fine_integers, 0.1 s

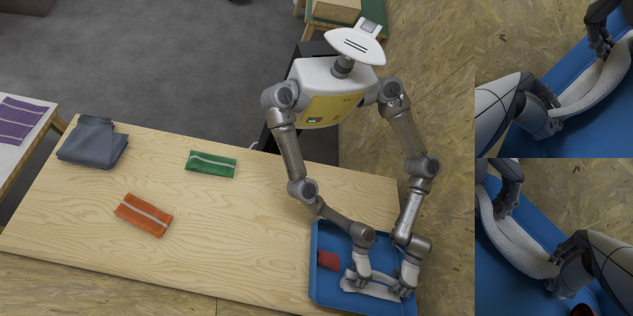R 800 75 36, 38 -14 -91, 91 -11 40, 25, tips 15 31 134, 26 70 137, 7 73 136, -12 73 133. L 859 238 36, 38 -13 -91, -78 49 -39, 21, tips 16 -33 134, 25 -70 136, 7 -71 136, -11 -76 133. Base. Camera 632 -531 1150, -40 13 -90, 16 98 8
80028,7517,3591,20799,18165,2847,2457,1528,3070,13421,2605,7025,13657,665,7270,13588,-1174,7330,13261,85853,23822,3624,-13875,24682,-4467,2128,1576,-3331,13369,2530,-7046,13621,668,-7112,13592,-1135,-7557,13344,0,0,0

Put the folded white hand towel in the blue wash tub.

79666,7654,3757,20831,18202,2819,5233,1293,1729,13395,2390,8440,13462,614,8412,13479,-1124,8167,13141,85544,23920,3764,-13885,24745,-4538,5061,1288,-1717,13365,2427,-8324,13559,617,-8304,13482,-1134,-8211,13168,1,4,0
